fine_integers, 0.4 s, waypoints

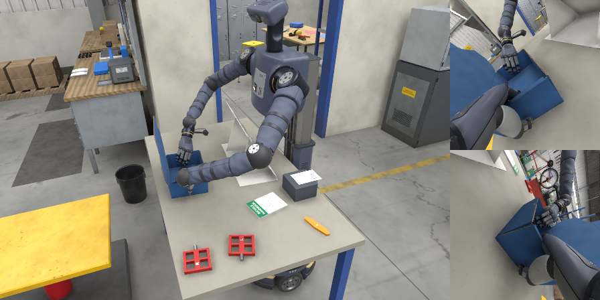R 496 -102 841, 44 14 -89, 0 99 16, 5, tips 17 38 123, 20 58 125, 4 59 124, -13 59 121, -28 61 109. L 513 147 846, -1 -18 -98, 6 98 -18, 18, tips 15 -33 123, 22 -66 125, 4 -67 125, -12 -68 121, -27 -67 109. Base. Camera 633 1272 1720, -22 -83 -51, -96 28 -5
49637,-10201,84061,527,26834,2154,473,1686,3846,12300,2033,5786,12483,444,5853,12448,-1291,5938,12100,-2766,6084,10899,51344,14687,84605,-871,-31247,2821,1782,1533,-3346,12274,2168,-6578,12520,409,-6678,12480,-1221,-6817,12088,-2712,-6663,10928,0,0,0

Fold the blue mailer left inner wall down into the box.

49251,-10663,81649,254,26319,1931,35,1684,5201,11776,2002,5144,12258,420,5544,12239,-1276,5796,12050,-2713,6010,10874,51695,15164,84588,-829,-31216,3195,4,1731,-5936,11210,2002,-4347,11753,488,-5509,12123,-1222,-6388,11994,-2710,-6355,10829,0,0,0
